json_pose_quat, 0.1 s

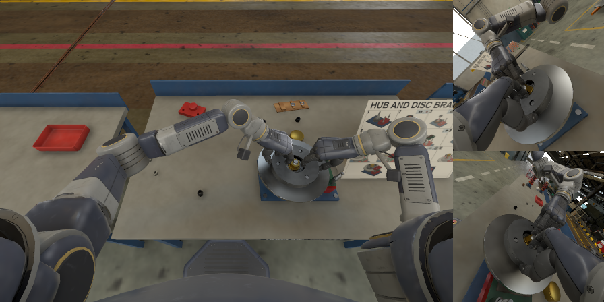R 379 -285 130, 2 17 -99, 16 97 17, 21, tips 15 24 124, 15 74 125, 6 45 63, -10 42 56, -22 41 51. L 397 -173 131, -4 -18 -98, 16 97 -19, 21, tips 15 -23 124, 15 -73 125, 6 -44 63, -10 -42 56, -22 -42 51. Base. Head 0 57. Camera 105 -4 654, 54 0 -84, 0 -100 0
{"right": {"position": [0.379, -0.285, 0.130], "rotation": [0.005, 0.083, 0.993, 0.085], "gripper": 0.021, "thumb": [0.015, 0.024, 0.124], "index": [0.015, 0.074, 0.125], "middle": [0.006, 0.045, 0.063], "ring": [-0.010, 0.042, 0.056], "little": [-0.022, 0.041, 0.051]}, "left": {"position": [0.397, -0.173, 0.131], "rotation": [0.012, -0.083, -0.992, 0.094], "gripper": 0.021, "thumb": [0.015, -0.023, 0.124], "index": [0.015, -0.073, 0.125], "middle": [0.006, -0.044, 0.063], "ring": [-0.010, -0.042, 0.056], "little": [-0.022, -0.042, 0.051]}, "base": [0.000, 0.000, 0.000], "head": [0.002, 0.999]}

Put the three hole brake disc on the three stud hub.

{"right": {"position": [0.379, -0.285, 0.136], "rotation": [0.005, 0.081, 0.993, 0.085], "gripper": 0.006, "thumb": [0.020, 0.069, 0.101], "index": [0.024, 0.023, 0.099], "ring": [-0.010, 0.043, 0.056], "little": [-0.021, 0.041, 0.051]}, "left": {"position": [0.396, -0.172, 0.137], "rotation": [0.011, -0.084, -0.992, 0.095], "gripper": 0.006, "thumb": [0.020, -0.068, 0.102], "index": [0.024, -0.024, 0.100], "ring": [-0.010, -0.042, 0.057]}}
